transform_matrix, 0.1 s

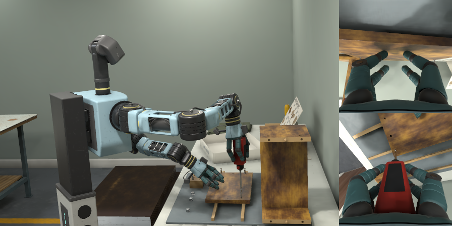R 466 -366 213, 9 -15 -98, 85 53 0, 35, tips 19 -26 129, 19 25 129, -19 25 130, -19 -24 130. L 460 -210 66, 66 -42 -62, 54 84 0, 31, tips 19 23 131, 19 -23 131, -19 -22 131, -19 22 131. Base. Camera -614 -1853 770, 45 87 -20, 88 -47 -6
right matrix: -0.527 0.845 0.090 0.466 0.831 0.535 -0.151 -0.366 -0.176 -0.005 -0.984 0.213; gripper: 0.035; thumb: 0.019 -0.026 0.129; index: 0.019 0.025 0.129; middle: -0.019 0.025 0.130; ring: -0.019 -0.024 0.130
left matrix: -0.524 0.541 0.658 0.460 0.335 0.841 -0.425 -0.210 -0.783 -0.002 -0.622 0.066; gripper: 0.031; thumb: 0.019 0.023 0.131; index: 0.019 -0.023 0.131; middle: -0.019 -0.022 0.131; ring: -0.019 0.022 0.131
base: 0.000 0.000 0.000

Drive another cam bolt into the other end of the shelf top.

right matrix: -0.527 0.845 0.090 0.467 0.832 0.534 -0.151 -0.367 -0.176 -0.005 -0.984 0.210; gripper: 0.020; thumb: 0.019 0.004 0.115; index: 0.019 -0.020 0.101; middle: -0.019 -0.020 0.102; ring: -0.018 0.020 0.102
left matrix: -0.530 0.536 0.657 0.463 0.336 0.844 -0.418 -0.209 -0.779 -0.001 -0.627 0.056; gripper: 0.036; thumb: 0.020 0.027 0.132; index: 0.019 -0.025 0.132
